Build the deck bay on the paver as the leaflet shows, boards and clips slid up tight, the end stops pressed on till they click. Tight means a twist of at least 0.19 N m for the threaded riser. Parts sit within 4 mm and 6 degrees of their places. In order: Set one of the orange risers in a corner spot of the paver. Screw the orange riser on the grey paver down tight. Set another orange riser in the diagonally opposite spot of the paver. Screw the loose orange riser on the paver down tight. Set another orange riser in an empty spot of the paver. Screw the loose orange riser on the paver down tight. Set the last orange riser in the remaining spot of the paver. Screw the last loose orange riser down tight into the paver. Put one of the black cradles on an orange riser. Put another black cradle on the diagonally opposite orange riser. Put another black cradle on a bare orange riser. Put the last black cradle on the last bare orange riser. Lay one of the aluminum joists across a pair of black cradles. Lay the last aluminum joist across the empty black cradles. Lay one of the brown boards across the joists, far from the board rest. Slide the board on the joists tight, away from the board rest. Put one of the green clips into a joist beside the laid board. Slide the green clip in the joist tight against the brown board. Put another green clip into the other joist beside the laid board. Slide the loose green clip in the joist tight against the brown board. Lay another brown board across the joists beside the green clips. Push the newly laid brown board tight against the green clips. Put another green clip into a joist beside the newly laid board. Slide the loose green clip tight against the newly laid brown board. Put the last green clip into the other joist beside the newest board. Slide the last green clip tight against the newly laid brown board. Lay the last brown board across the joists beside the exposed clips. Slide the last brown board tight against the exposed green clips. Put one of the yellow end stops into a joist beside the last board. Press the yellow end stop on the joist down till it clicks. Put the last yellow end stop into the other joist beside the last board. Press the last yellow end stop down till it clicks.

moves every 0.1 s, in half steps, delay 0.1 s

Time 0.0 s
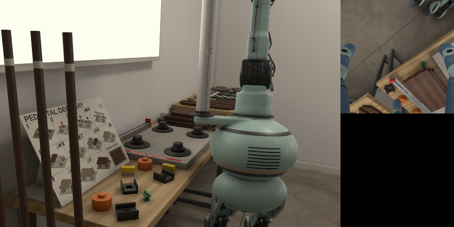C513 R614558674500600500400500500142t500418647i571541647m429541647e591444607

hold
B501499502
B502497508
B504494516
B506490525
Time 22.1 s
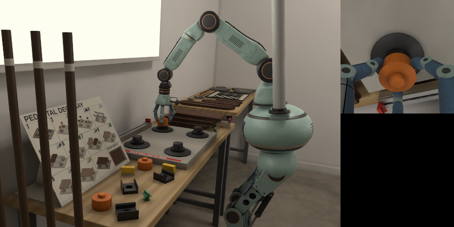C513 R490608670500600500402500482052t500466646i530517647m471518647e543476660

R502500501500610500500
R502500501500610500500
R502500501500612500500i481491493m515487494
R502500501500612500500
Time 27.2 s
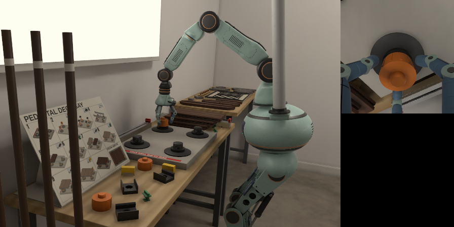C513 R490608670500600500404500470069t500457647i537521647m463521647e543476660

R500500500502390501500
R500500500502388501500
R500500500500388500500
R500500500500390500500
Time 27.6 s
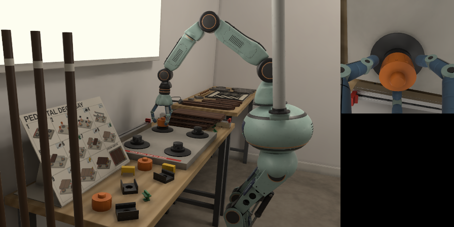C513 R490608670500600500458500409069t500457647i537521647m463521647e543476660

R500500500502390501500
R500500500502392501500
R500500500500392500500
R500500500500390500500
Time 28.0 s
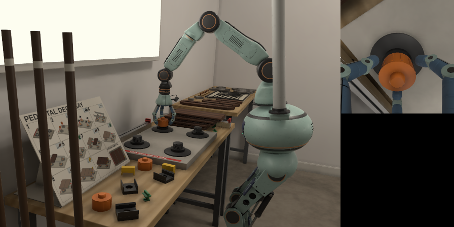C513 R490608670500600500540500408069t500457647i537521647m463521647e543476660

R500500500502394501500
R500500500502406501500
R500500500500430500500
R500500500500456500500t500505500i496498500m505498500
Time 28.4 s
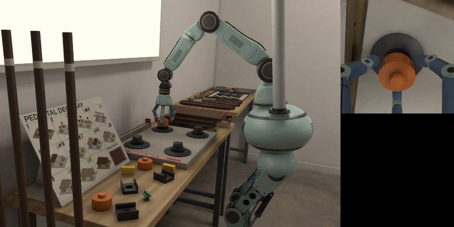C513 R490608670500600500589500454069t500457647i537521647m463521647e543476660

hold
Rt500505500i496498500m505497500
R500500500500500500500t500505500i495498500m505497500
Rt500505500i495497500m505497500
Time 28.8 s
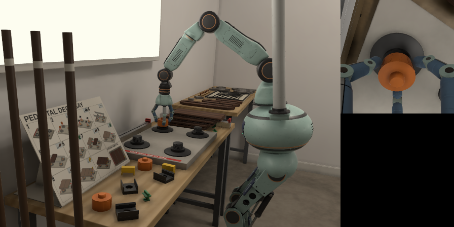C513 R490608670500600500592500462058t500463647i532519647m468519647e543476660

Rt500505500m505497500
Rt500499500i496497500m501499500
Rt500504499i496497499m505497498
Rt500509497i489494496m512493495
Rt500515496i484491494m518490493
R500500500500514500500t500515495i483491493m518490493
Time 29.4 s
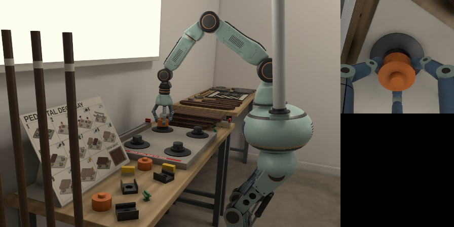C513 R490608670500600500592500462052t500465646i529517646m470517646e543476660

R502500501500540500500i484491494
R502500501500568500500t500514496m517489494
R500500500500590500500
R500500500498606499500
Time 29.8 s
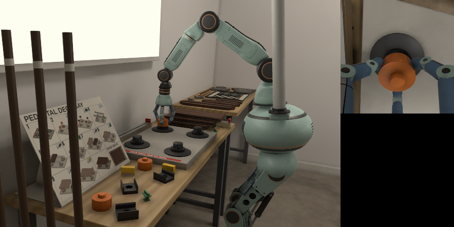C513 R490608670500600500565500424052t500466646i529517646m471517646e543476660

R502500501498610499500
R502500501500612500500
R500500500500610500500
R500500500500612500500
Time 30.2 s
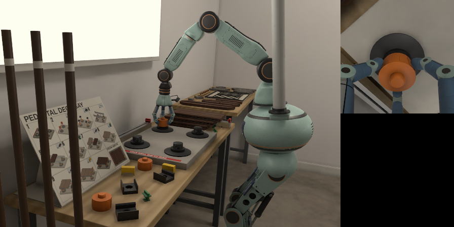C513 R491609670500600500487500401052t500466646i529517646m470517647e543476660

R499500502498610499500
R499500502498608499500
R502500501500610500500
R502500501500610500500i483489493
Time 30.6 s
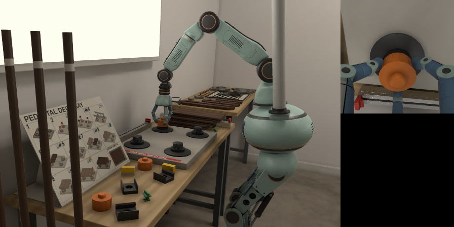C513 R491609670500600500417500444052t500467646i529517646m471518647e543477660

R500500500500610500500
R499500502500610500500
R501500503498610499500
R502500501497610501500
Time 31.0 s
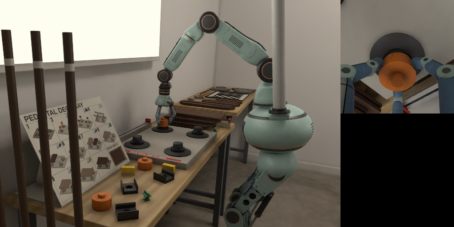C513 R490609670500600500403500523052t500466646i530517646m472518647e543477660

R502500501500612500500i482491494m515487494
R502500501500610500500
R502500501500610500500
R501500503500608500500
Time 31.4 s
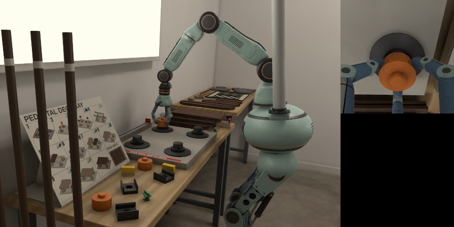C513 R490609670500600500453500588052t500466646i530517646m472517647e543477660

R502500501500610500500
R502500501500610500500
R502500501500610500500
R502500501500610500500
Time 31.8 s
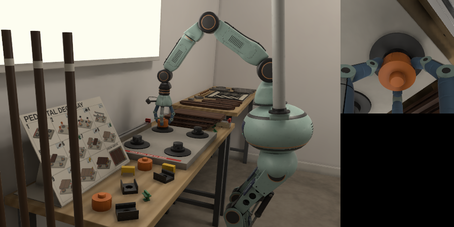C513 R490609670500600500534500594052t500466647i529517646m471517647e542477660

R502500501500610500500
R502500501500610500500
R502500501500606500500
R500500500500592500500
